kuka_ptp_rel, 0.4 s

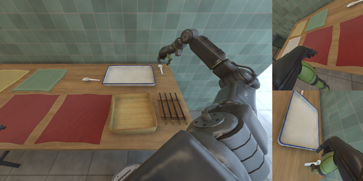R joints 35 79 -16 82 86 -69 -37, 479 -563 138, 11 -24 -96, 90 44 0, 25, tips 15 18 125, 15 72 125, 6 44 74, -10 40 66, -21 39 59. L joints 42 51 -20 124 51 -101 39, 458 278 130, 0 0 -100, -100 0 0, 96, tips 15 12 123, 21 -106 124, 4 -106 125, -13 -107 122, -28 -104 102. Torso joints 348. Base. Head -36 46. Camera 87 -48 498, 57 -40 -72, -58 -81 0

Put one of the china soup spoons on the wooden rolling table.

R: PTP_REL {A1 2.85, A2 -7.05, A3 -0.34, A4 -12.88, A5 1.71, A6 1.50, A7 -26.18}
R: GRIP(21.4)
R: SET_thumb({thumb_x -0.8, thumb_y 5.1, thumb_z 0.1})
R: SET_index({index_x -0.4, index_y 4.5, index_z 0.5})
R: SET_middle({middle_x 0.4, middle_y 0.4, middle_z -0.1})
R: SET_ring({ring_x 0.1, ring_y -0.3, ring_z 0.5})
R: SET_little({little_x -0.2, little_y 0.0, little_z 1.0})
